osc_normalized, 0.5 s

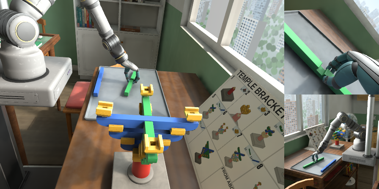R 451 221 32, 0 0 -100, 98 -17 0, 13, tips 13 26 104, 20 52 105, 5 52 105. Base. Camera 398 -684 493, 11 85 -51, 99 -7 10

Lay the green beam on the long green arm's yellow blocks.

[0.066, -0.155, 0.578, 0.000, 0.000, 0.000, 1.00, 0.000, -0.007, 0.000, 0.000, 0.006, 0.000, -0.001, 0.006, 0.000, 0.000, 0.000, 0.000]
